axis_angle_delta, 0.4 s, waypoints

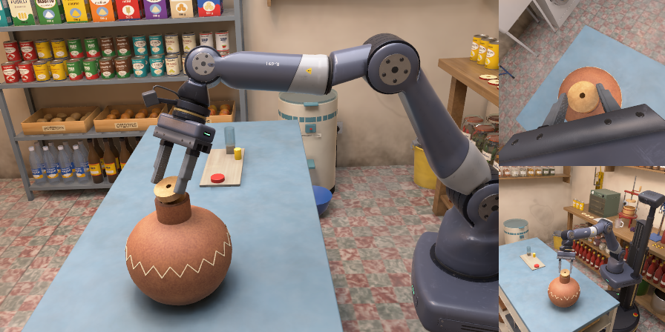R 643 276 1040, 22 48 -85, 91 -41 0, 55. Base. Camera 266 938 1426, 28 -86 -44, -96 -29 -5

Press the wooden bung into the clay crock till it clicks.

position: 0.0 -0.1 -0.4; rotation: 0.93 -0.37 0.00 8.0; gripper: 4.5
base: 0.0 0.0 0.0
